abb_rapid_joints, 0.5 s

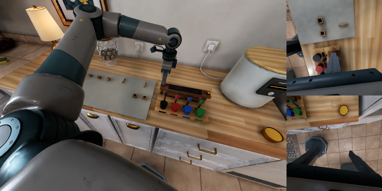R joints 157 78 -129 129 -64 103 -130, 370 -426 1226, 0 0 -100, 0 -100 0, 128. L joints 103 35 -107 102 -81 79 -10, 606 170 1053, 0 0 -100, 97 25 0, 0. Torso joints 783. Base. Head 30 50. Camera 121 37 1503, 56 32 -77, 50 -87 0
T_ROB_R: MoveAbsJ [157.0,77.9,-129.1,129.1,-63.5,103.2,-130.3], vmax, fine, tool0;
T_ROB_R: g_MoveTo 128.0;
T_ROB_L: MoveAbsJ [103.0,34.6,-106.5,101.9,-81.2,79.1,-10.4], vmax, fine, tool0;
T_ROB_L: g_MoveTo 0.0;
Set_torso [782.6];
Set_base [0.0,0.0,0.0];
Set_head [30.0,49.9];

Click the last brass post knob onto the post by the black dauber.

T_ROB_R: MoveAbsJ [157.1,78.0,-129.1,129.2,-63.5,103.2,-130.2], vmax, fine, tool0;
T_ROB_L: MoveAbsJ [108.5,36.3,-104.9,105.1,-76.6,82.3,-9.3], vmax, fine, tool0;
T_ROB_L: g_MoveTo 83.1;
Set_base [-0.1,0.0,0.0];
